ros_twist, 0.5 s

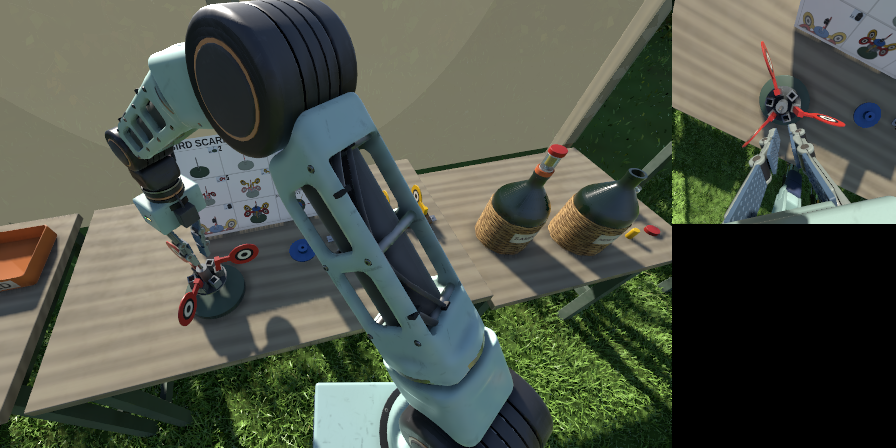R 373 440 216, -4 4 -100, 82 -57 -6, 18. Base. Camera -4 134 771, 63 0 -77, -1 -100 0

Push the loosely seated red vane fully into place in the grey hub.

twist: {linear: {x: 0.023, y: -0.018, z: -0.026}, angular: {x: -0.04, y: 0.04, z: -1.21}}
gripper: {position: 0.018}
cmd_vel: {linear: {x: 0.000, y: 0.000}, angular: {z: 0.000}}
